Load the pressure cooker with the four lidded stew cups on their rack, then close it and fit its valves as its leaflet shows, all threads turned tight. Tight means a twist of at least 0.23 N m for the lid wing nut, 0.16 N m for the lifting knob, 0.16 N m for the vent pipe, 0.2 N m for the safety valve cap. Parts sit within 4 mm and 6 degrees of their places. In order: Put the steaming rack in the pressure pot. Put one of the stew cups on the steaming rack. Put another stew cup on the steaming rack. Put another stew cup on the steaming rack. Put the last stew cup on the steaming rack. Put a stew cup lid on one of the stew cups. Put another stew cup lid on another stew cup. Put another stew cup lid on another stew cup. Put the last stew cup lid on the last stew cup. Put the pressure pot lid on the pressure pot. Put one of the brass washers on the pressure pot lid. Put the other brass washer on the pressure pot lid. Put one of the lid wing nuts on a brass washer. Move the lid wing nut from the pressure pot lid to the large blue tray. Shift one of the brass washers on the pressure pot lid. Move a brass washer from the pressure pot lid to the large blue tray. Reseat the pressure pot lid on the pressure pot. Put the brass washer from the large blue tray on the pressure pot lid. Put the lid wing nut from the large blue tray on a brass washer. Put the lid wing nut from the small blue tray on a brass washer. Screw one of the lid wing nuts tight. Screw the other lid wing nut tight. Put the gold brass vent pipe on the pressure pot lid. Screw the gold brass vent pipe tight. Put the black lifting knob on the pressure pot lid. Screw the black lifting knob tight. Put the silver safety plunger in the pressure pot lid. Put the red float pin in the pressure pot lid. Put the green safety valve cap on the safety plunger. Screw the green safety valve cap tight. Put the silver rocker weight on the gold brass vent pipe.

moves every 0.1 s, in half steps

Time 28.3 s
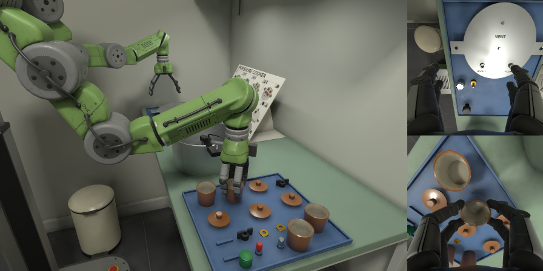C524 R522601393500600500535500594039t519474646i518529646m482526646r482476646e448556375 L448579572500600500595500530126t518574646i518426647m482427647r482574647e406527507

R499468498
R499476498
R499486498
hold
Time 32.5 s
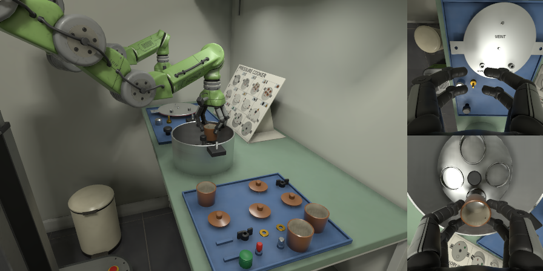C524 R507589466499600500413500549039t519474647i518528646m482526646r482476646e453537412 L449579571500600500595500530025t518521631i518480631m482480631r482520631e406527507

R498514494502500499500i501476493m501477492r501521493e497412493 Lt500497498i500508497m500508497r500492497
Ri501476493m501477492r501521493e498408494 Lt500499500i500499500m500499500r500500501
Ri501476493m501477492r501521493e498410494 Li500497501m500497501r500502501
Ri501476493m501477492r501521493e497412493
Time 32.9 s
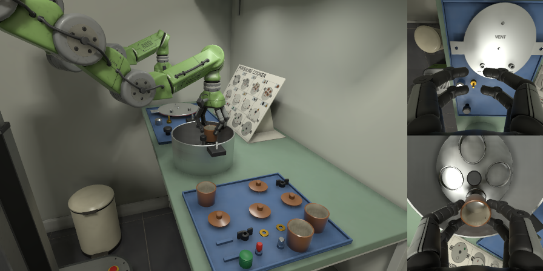C524 R507589466499600499413500549039t519474647i518528646m482526646r482476646e453536412 L448579572500600500595500530023t518520631i518481630m482481630r482519631e406527507

Ri501476493m501477492r501521493e495412493 Lr500502500
Ri501476493m501476492r501521493e496412495
Ri501476493m501476492r501521493e496412495
Ri501476493m501477492r501521493e496412495
Ri501476493m501477492r501521493e496412495
Ri501476492m501477492r501521493e496412495
Ri501476492m501477492r501521493e496412495
R498506494i501476492m501477492r501521493e496412495
Ri501476492m501477492r501521493
Ri502476492m501477492r501521493
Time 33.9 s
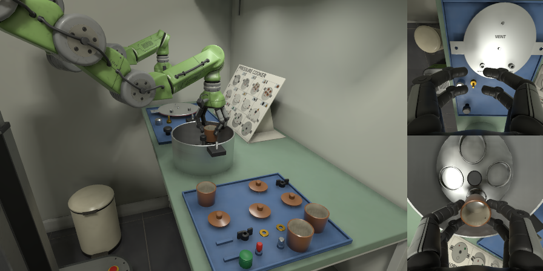C524 R507589465500600500413500549039t519474647i518528646m482526646r482476646e453537411 L448579572500600500595500530024t518520631i518480631m482480631r482520631e406527507

Ri502476493m502477492r502521493
R499504498i502476492m502477492r502521493
R497516499i502476492m502477492r502521493
R495526498i502476492m502477492r502521493
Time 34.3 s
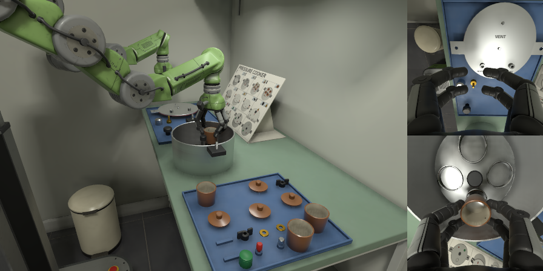C524 R507592466500600500413500548039t519474647i518528646m482526646r482476646e453537411 L448579572500600500595500530024t518520631i518480631m482480631r482520631e406527507

R495528498i502476492m502477492r502521493
R497524497i502476492m502477492r502521493
R497512499i502476492m502477492r502521493
R497510497i502476492m502476492r502521493
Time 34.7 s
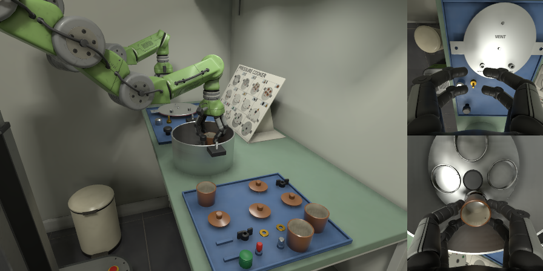C524 R507597466500600500413500548039t519474647i518528646m482526646r482476646e452538411 L448579572500600500595500530024t518520631i518480631m482480631r482520631e406527507

R498510496i502476492m502476492r502521493
R498514496i502476492m502477492r502521493
R499514498i502476492m502477492r502521493
R499510498i502476492m502477492r502521493
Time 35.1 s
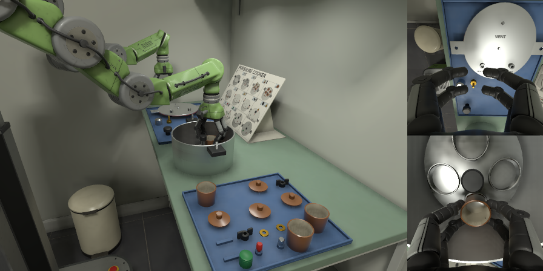C524 R507600466500600500413500549038t519474647i518528646m482526646r482476646e452538411 L448579572500600500595500530024t518520631i518480631m482480631r482520631e406527507

Ri502477493m502477492r502521493
Ri502477493m502477492r502521493
Ri502477493m502477492r502521493
Rt499515495i502478493m502478492r502520493
Rt500507498i501489497m501489497r501510497
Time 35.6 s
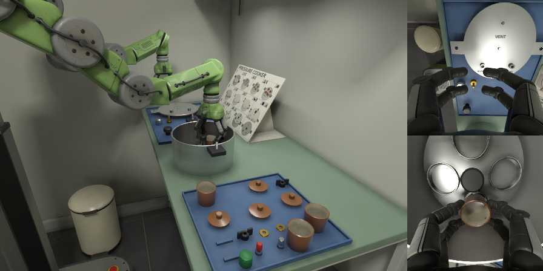C524 R507600466500600500413500549040t519473647i518529646m482527646r482475646e452538411 L448579571500600500595500530024t518520631i518480631m482480631r482520631e406527507

Rt500499500i500500501m500500501r500500501
Ri500501500m500501500r500499500
R496502495t500499500i500501500m500501500r500499500
Rt500498500i500501500m500502500r500498500
Rt500497500i500503500m500503500r500497500
